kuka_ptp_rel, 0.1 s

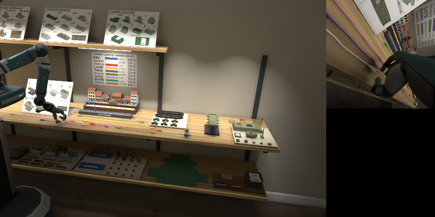R joints -44 57 137 -59 -36, 348 265 28, 40 -11 -91, 31 95 2, 12, tips 17 28 106, 18 66 107, 7 44 74. Torso joints 787. Base. Camera 1345 -1373 822, -12 93 -35, 99 15 4

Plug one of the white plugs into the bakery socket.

PTP_REL {A1 -0.94, A2 1.71, A3 -0.38, A4 -3.39, A5 -4.42}
GRIP(12.8)
